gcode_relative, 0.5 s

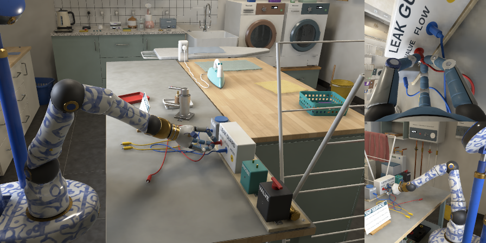R 669 57 55, 92 5 -39, -39 -1 -92, 7, tips 0 -20 147, 8 1 145, -6 1 144. Base. Camera 390 -1007 634, 14 90 -41, 99 -15 2

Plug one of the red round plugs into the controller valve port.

G91 G1 X8.1 Y0.9 Z1.2 A0.0 B0.0 C0.0 S6.4
M100 (base) -0.3 0.0 0.0
